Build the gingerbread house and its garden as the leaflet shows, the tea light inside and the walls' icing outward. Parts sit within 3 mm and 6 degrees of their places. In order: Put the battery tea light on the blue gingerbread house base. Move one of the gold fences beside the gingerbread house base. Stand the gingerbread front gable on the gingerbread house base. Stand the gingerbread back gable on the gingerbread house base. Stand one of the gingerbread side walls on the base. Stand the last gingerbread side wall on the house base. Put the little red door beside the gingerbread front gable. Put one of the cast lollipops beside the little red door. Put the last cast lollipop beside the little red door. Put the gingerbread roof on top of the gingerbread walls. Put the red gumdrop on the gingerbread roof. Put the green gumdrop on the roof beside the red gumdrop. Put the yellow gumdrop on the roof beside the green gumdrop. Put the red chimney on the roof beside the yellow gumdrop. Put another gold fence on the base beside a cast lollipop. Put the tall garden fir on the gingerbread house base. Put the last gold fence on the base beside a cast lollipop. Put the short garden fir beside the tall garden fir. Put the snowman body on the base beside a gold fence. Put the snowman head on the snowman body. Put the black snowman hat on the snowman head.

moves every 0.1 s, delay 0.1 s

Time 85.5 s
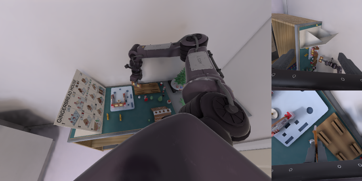C551 R500641376500600500559499581004e559545341 L382587206503550586490414550110e453564125 E462552

R483488494500533501500e487494502
R483489494500532500500e485491502
R482488494500532500500e485488501
R483488494500532500500e485491501
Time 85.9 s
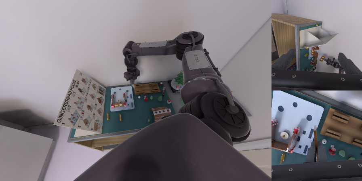C551 R492635373500600500590499543004e553541342 L382586206503550586490414550110e453564125 E462552

R483487494500532500500e484491501
R483489494500533500500e484494501
R484490495500533500500e484493500
R484492494500532500500e483494500
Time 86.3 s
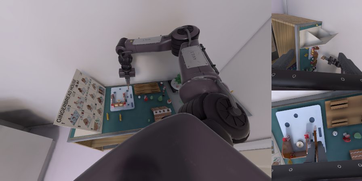C551 R485630371501600500600499500004e548538342 L382586206503550587491414550110e453563125 E462552

R483496494500532500500e484497500
R483500494500533501500e483499500
R484503494500533501500e483501500
R484504494500532500500e483504500
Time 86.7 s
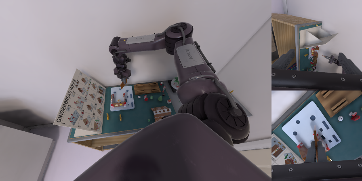C551 R477629369500600500588500452004e542536342 L382586206503550587490414550110e453563125 E462552

R484505494500532500500e483508500
R483505494500532500500e482507499
R483505494500532500500e481502498
R484506494500531501500e483502498
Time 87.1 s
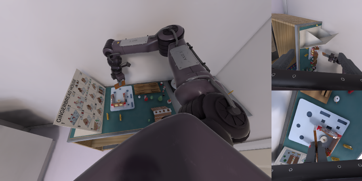C551 R468631366501600500548499413004e532538342 L382586206503550587490414550110e453563125 E462552

R488511496500526501500
R492518497500519500500
R496525498500510500500
R499529499500504501500
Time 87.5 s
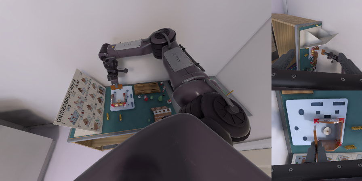C551 R463636365500600500517499401004e528542342 L382586206503550587490414550110e453563125 E462552

R502524500
R502515500
R502506499
hold
